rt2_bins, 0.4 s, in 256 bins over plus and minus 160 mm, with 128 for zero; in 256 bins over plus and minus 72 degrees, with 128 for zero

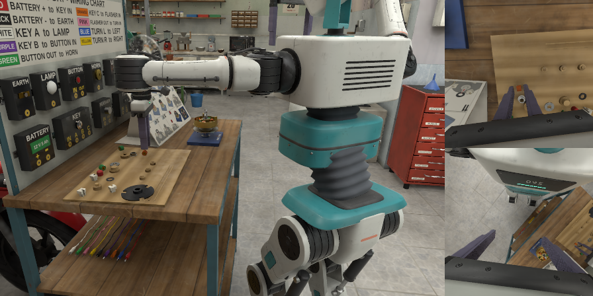R 305 -21 1222, 0 0 -100, 0 100 0, 128. L 438 467 870, 0 0 -100, -91 42 0, 26. Base. Camera -633 664 1264, 85 -40 -36, -42 -91 1

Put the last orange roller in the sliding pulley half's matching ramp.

0 128 128 128 128 128 128 0 128 128 119 128 128 129 203 128 128 128
